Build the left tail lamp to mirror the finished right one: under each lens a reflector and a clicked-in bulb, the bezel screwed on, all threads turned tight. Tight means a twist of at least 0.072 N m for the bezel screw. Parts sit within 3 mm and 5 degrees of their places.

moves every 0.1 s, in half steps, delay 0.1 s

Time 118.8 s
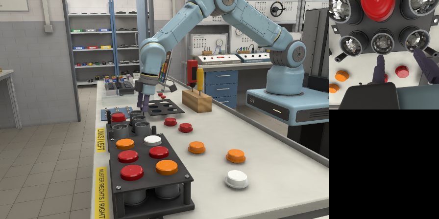C517 R486565462482598493466500594056e554466495

R602546560501516499500
R590540549501514499500
R568530537500510497500
R535518521500506497500
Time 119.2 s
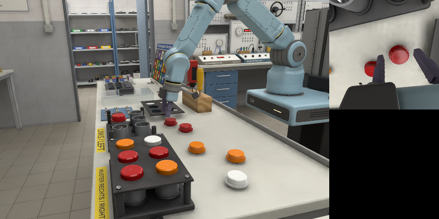C517 R504573472482598495475500597056e558460495

hold
R503500500
R500500500
hold
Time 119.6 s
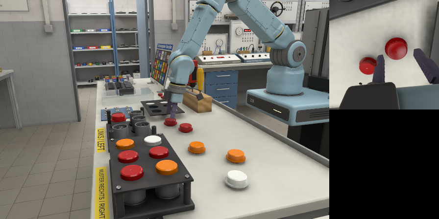C517 R507574474483598495477501597056e559459496

R499508501
R499520501
R500528503
R500530503
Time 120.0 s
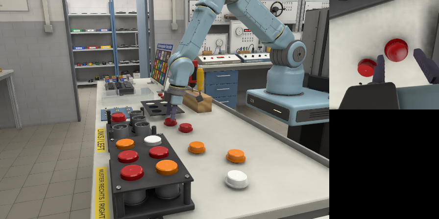C517 R506578474483598495477501597056e558461495

R500522503
R499512501
R500504500
hold
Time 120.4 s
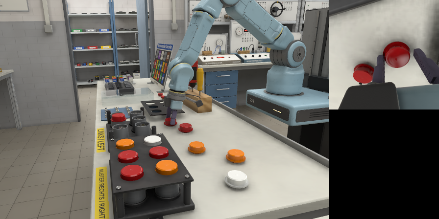C517 R506581474483598495477501597056e556463495

hold
R500500500503500500482
R500500503
R500500500500500500500
hold
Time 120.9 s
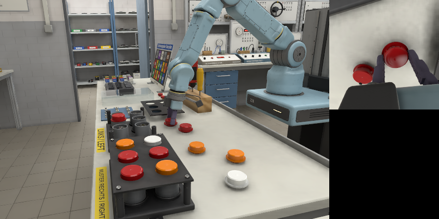C517 R506581475483598496477500597044e556463494

R500500500
R500500500500500500492
hold
hold
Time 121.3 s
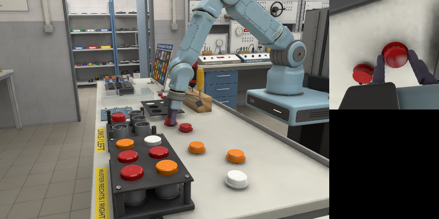C517 R506581475483598496477500597044e556463494

R500496500
R500488500
R496460499
R484432496
R459420493
